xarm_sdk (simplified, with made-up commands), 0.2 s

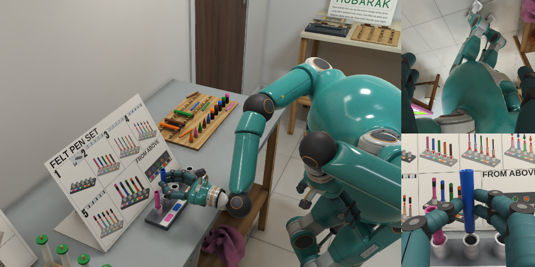R 632 76 110, 84 -54 -2, -54 -84 1, 10, tips 0 -14 145, 12 14 146, -12 14 146. L 248 320 210, -34 -24 -91, 60 -80 -1, 126, tips 0 75 145, 12 -74 147, -12 -74 147. Base. Camera 628 976 888, -9 -82 -56, -99 11 0
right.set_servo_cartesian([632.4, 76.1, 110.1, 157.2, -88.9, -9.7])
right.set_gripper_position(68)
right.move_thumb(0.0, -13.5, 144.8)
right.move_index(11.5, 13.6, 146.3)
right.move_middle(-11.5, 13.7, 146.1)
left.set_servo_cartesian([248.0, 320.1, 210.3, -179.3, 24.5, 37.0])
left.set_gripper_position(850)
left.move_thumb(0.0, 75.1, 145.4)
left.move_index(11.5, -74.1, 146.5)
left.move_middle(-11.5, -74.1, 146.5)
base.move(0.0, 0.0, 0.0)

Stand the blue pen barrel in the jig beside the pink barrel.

right.set_servo_cartesian([632.0, 76.1, 110.0, 160.9, -88.8, -13.2])
right.set_gripper_position(0)
right.move_thumb(0.0, 4.4, 136.7)
right.move_index(11.5, -0.3, 140.1)
right.move_middle(-11.5, -0.3, 139.9)
base.move(-0.2, 0.0, 0.0)
